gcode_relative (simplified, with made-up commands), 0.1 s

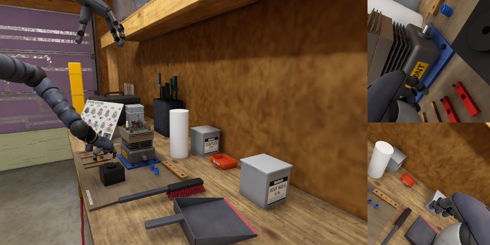R 435 73 573, 0 0 -100, 100 0 0, 96, tips 15 -12 123, 21 106 124, 4 106 125, -13 107 122, -28 104 102. L 480 397 65, 0 42 -91, -100 -1 -1, 48, tips 15 -3 124, 15 -90 126, 7 -43 72, -10 -41 62, -22 -39 56. Base. Camera 290 -642 482, 52 82 -23, 85 -53 1

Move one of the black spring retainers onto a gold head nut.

T2 G91 G1 X-0.2 Y-0.3 Z0.6 A-0.2 B0.1 C0.1 S48.7
T2 M100 (ring) 0.1 0.2 1.2
T2 M100 (little) -0.2 0.0 1.6
